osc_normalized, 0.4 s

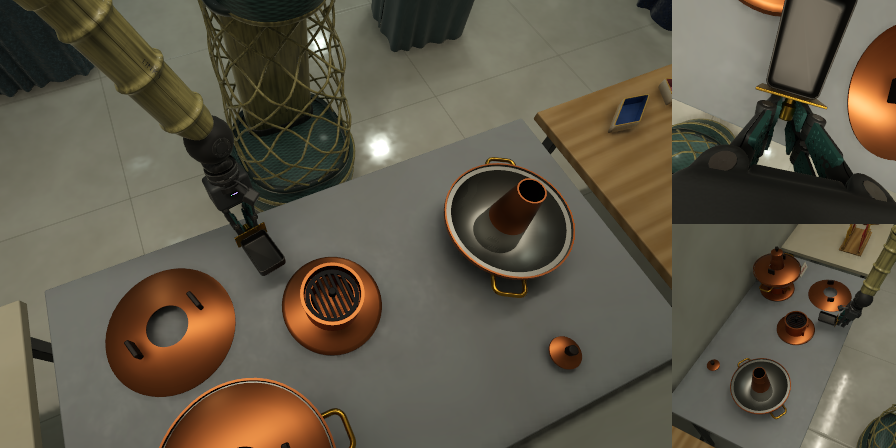R 637 -314 59, 31 1 -95, 16 -99 5, 16. Base. Camera 1074 -313 882, -39 20 -90, 42 91 2

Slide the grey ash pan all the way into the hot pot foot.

[0.074, 0.262, 0.087, 0.036, -0.301, -0.346, 1.00, 0.000, 0.000, 0.000]
